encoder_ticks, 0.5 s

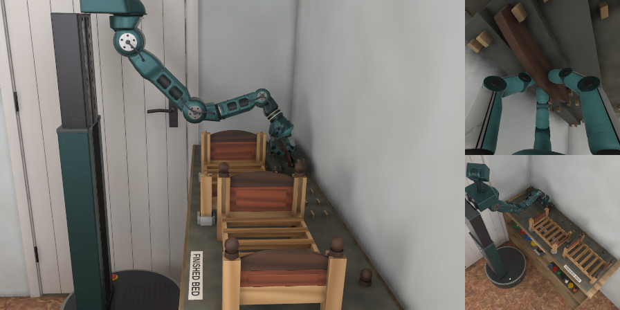R joints -1 37 71 -24 -71 -110, 683 -3 78, 33 23 -92, -50 86 4, 17, tips 0 -16 152, 16 9 153, -14 8 153. Torso joints 715. Base. Camera 282 -1634 580, 10 95 -30, 99 -10 2
2042,2464,2856,1776,1239,795,17,0,-16,152,16,9,153,-14,8,153,715,0,0,2048

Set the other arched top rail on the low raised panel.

2042,2447,2889,1778,1225,789,0,0,-8,152,16,9,152,-5,3,153,715,0,0,2048
